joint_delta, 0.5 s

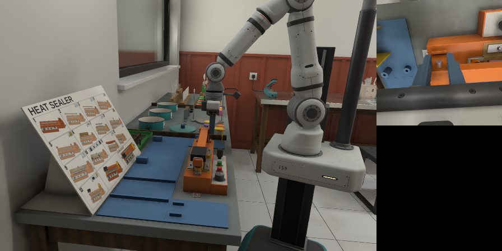R joints 65 7 134 0 39 4, 206 -319 903, 0 0 -100, 94 35 0, 24. Torso joints 428. Base. Camera 1154 49 1201, -86 -43 -27, -45 89 3

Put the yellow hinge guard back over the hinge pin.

R522457480501561557540 B500500500
